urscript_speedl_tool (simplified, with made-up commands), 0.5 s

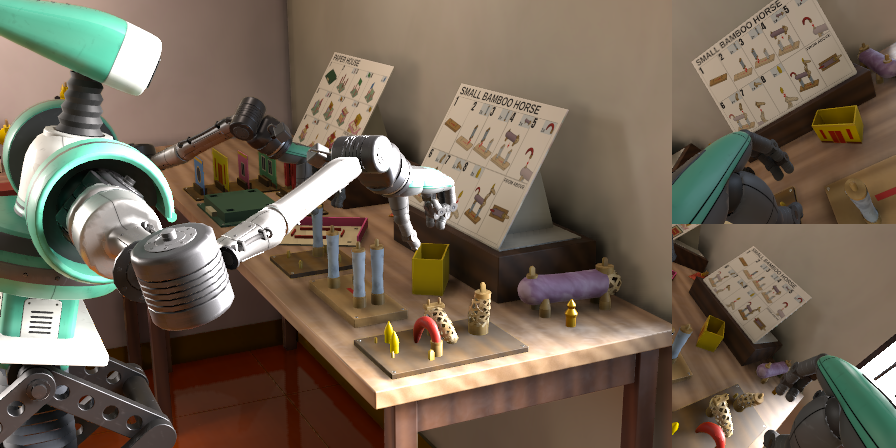R 119 422 1408, 22 94 26, 60 -34 72, 40, tips 15 19 124, 23 74 125, 6 75 125, -10 40 66, -21 39 59. L -35 486 1813, 19 98 -3, -87 16 -46, 32, tips 15 -23 125, 24 -70 125, 6 -70 125, -10 -41 63, -21 -39 58. Base. Camera 635, -1 28 96, 100 3 0

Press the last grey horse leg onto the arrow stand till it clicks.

right: speedl(in_tool([0.000, 0.000, 0.000, 0.00, 0.00, 0.00]), a=5)
right: rq_move(148)
right: set_thumb([0.000, 0.000, 0.000])
right: set_index([0.000, 0.000, 0.000])
right: set_middle([0.000, 0.000, 0.000])
right: set_ring([0.000, 0.000, 0.000])
right: set_little([0.000, 0.000, 0.000])
left: speedl(in_tool([-0.141, -0.044, 0.001, 0.03, -0.35, 0.59]), a=5)
left: rq_move(168)
left: set_thumb([0.000, 0.000, 0.000])
left: set_index([0.000, 0.000, 0.000])
left: set_middle([0.000, 0.000, 0.000])
left: set_ring([0.000, 0.002, 0.003])
left: set_little([-0.001, 0.001, 0.004])
set_base([0.000, 0.000, 0.000])
